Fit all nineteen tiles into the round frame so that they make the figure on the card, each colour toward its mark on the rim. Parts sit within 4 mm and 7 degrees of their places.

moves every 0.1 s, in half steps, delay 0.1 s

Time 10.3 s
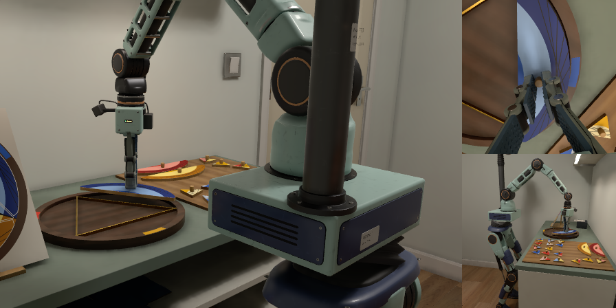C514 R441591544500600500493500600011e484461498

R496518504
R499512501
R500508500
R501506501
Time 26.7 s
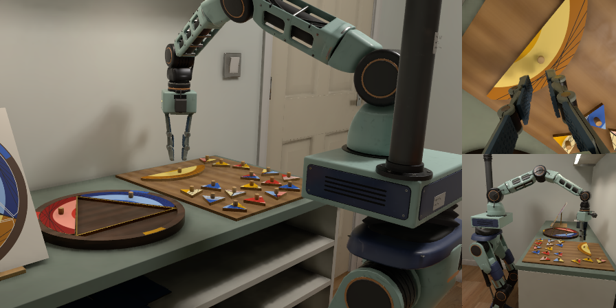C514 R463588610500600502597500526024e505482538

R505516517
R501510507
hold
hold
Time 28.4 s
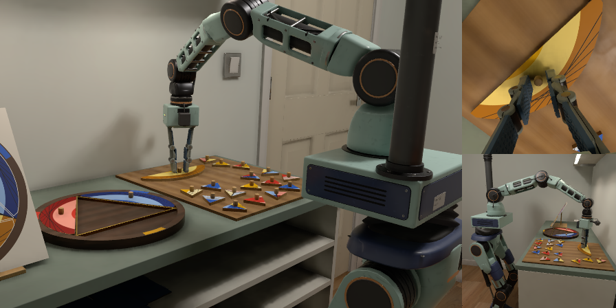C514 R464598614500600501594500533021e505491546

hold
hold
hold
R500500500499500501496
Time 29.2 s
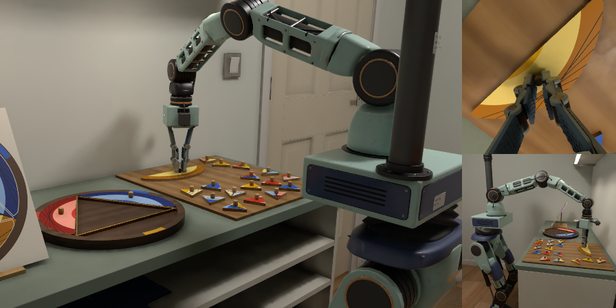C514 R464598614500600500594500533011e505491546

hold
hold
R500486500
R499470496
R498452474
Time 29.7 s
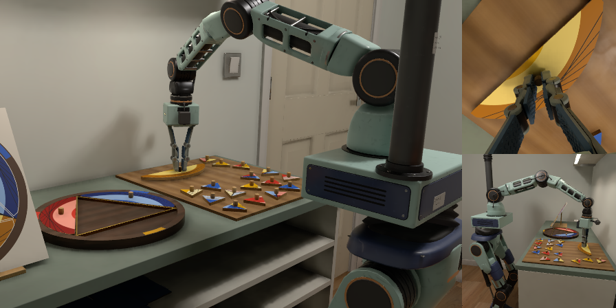C514 R464595614500600500594500533011e506489545

R497444449
R491454419
R492476399
R491492389
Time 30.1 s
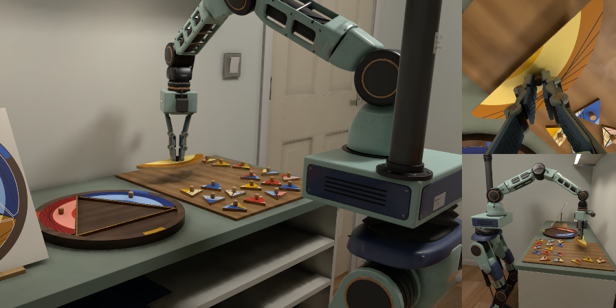C514 R462587601499600501594500533011e506478537

R491498389e493456428
R491500389e495464429
R491500392e499468433
R489500391
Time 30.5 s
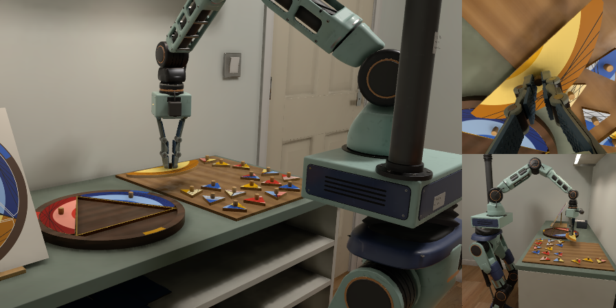C514 R460586577500600501594500533011e505467520

R491500389
R492500388
R491500386
R489500391499502499500
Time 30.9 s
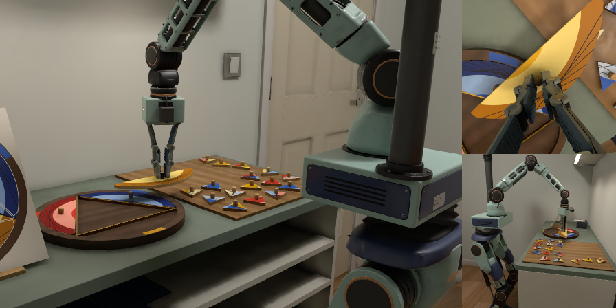C514 R458586549500600501594500533011e507459502

R491500392
R489500391
R489500388
R491500389
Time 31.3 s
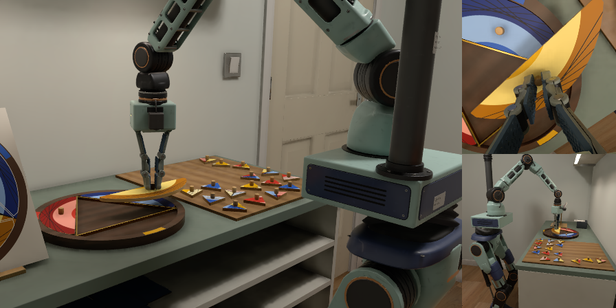C514 R455586527500600501595499532011e509457492

R492502396
R494508411497500500500
R495514429e500508462
R496518457e495510474
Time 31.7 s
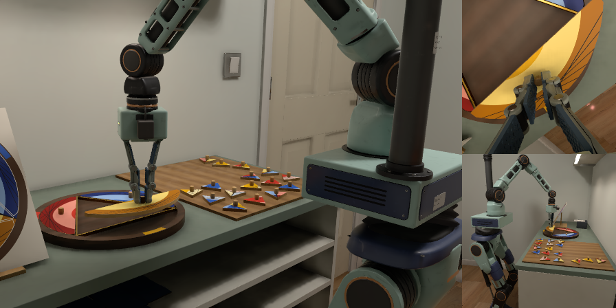C514 R453588505500600500595499532011e511456479

R498516480
R497510494
hold
hold
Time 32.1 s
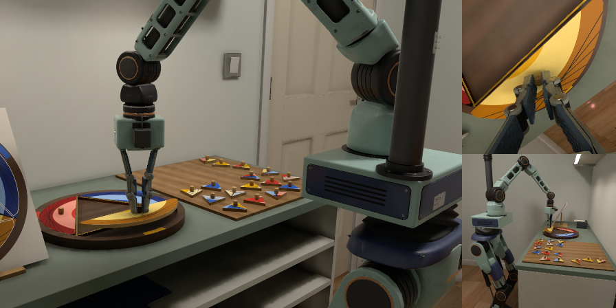C514 R453591502500600500595500532011e510458477

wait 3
R501498501
hold
R501500501
hold
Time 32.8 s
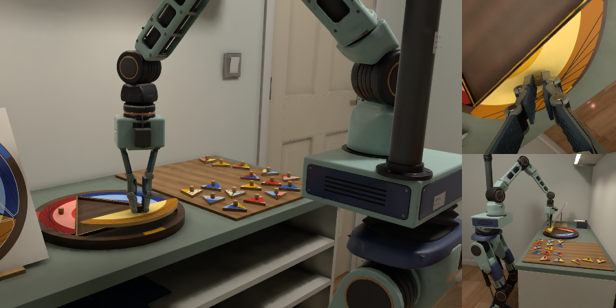C514 R453590502500600500595500532011e510457477

hold
R497510500
R494520500
R494520500
R500512500
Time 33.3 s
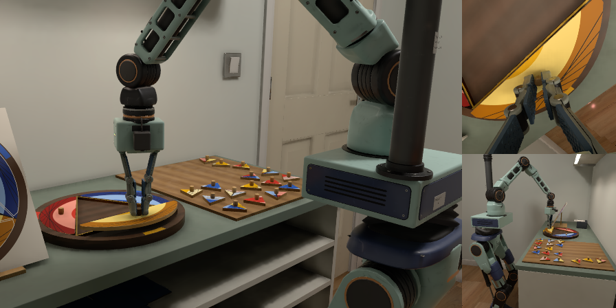C514 R452593502501600500595499532011e508460478

R501508499
R501506499
R503504497
R504504496
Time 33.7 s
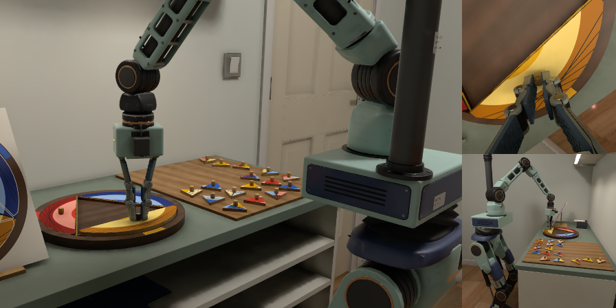C514 R452595502500600500595500532011e507460478

R504506496
R500508500
R500508500
R500506500
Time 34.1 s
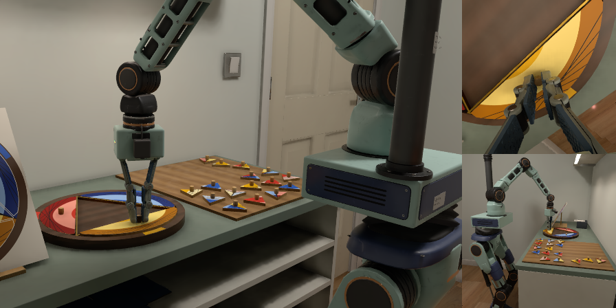C514 R453596502500600500595500532011e507460478

R500502500
hold
hold
R500502500500500500513
hold
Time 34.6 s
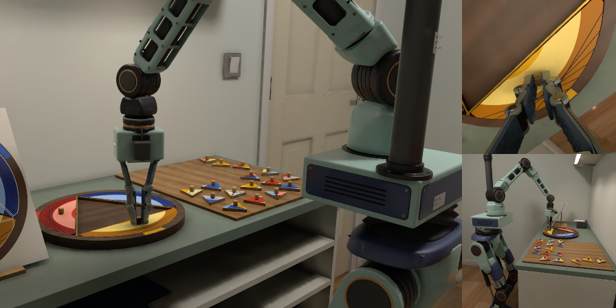C514 R453597502500600500595500532011e507461478

hold
hold
hold
hold
R499492501
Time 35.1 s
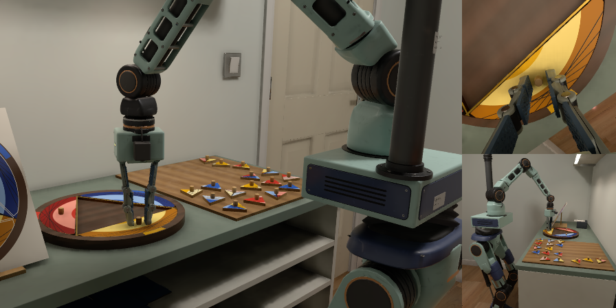C514 R453597502500600500595500532024e507461478

R500480503
R505466517500498500500
R509458543503496500500
R511462571504496502500
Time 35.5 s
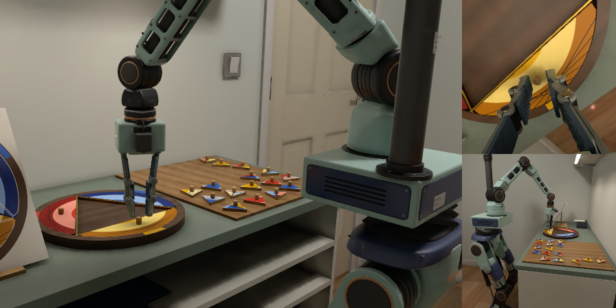C514 R454590506500600501594500534024e510457479

R517478593504496502500
R521490606503494500500
R518496606504492502500
R517500607506492503500
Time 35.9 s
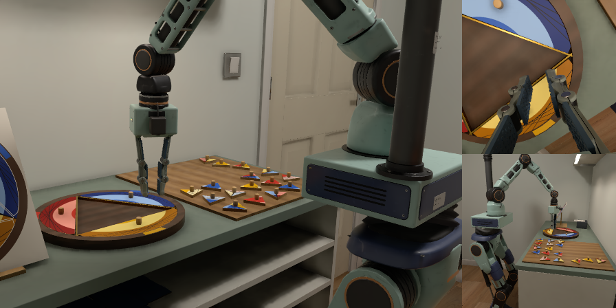C514 R458587528498600504592500538024e511455490

R518500606506494500500
R519500607506494500500
R519500607506494503500
R519500607506492503500
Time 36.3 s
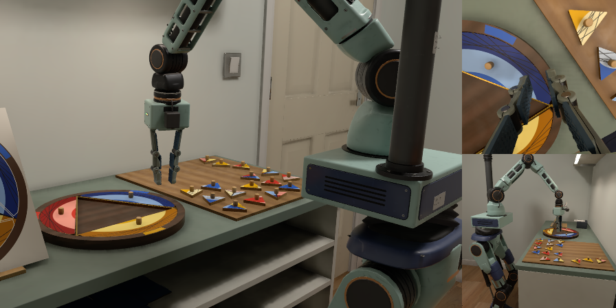C514 R462587552497600507590500543024e510456503

R518500606506492503500e498512551
R518500606506494503500
R518498606506494503500
R518498606506494503500
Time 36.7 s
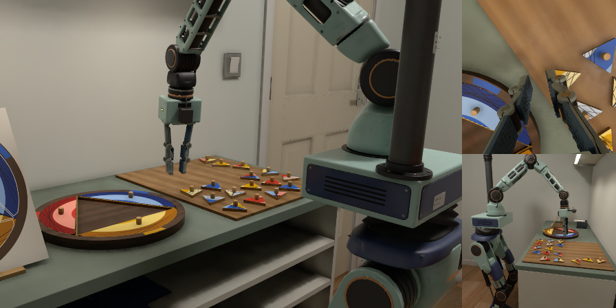C514 R466587573495599509588500547024e510458512

R519500604506492503500
R519500607506492503500
R519500607506494503500
R519498604506494503500
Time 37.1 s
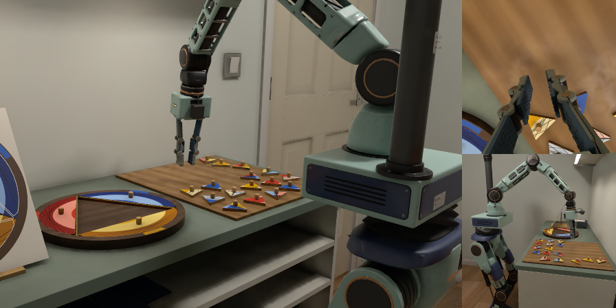C514 R470587596492599512585500552024e512462527

R519498604506492503500
R518500606506492503500
R518500608506494503500
R518500606506494503500
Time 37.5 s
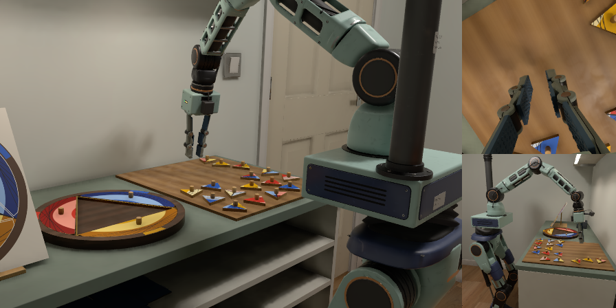C514 R475587619490598515582500557024e515469541

R519500604504494504500
R519500604504494504500
R519500604507494505500
R514504593506494503500
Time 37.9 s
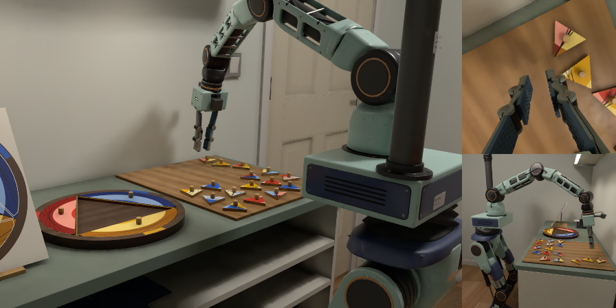C514 R480587646487598517579500561024e521484559

R512506576504494504500
R510510556
R506512533
R499512514
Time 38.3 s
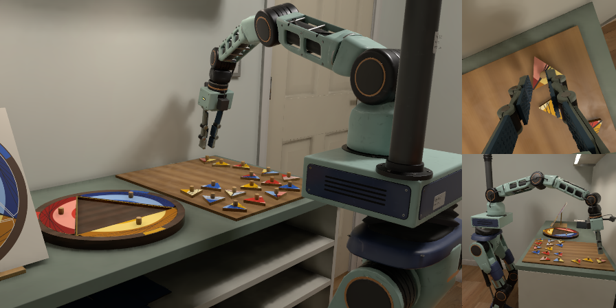C514 R482589658485597518578500563024e525495566

hold
hold
hold
hold
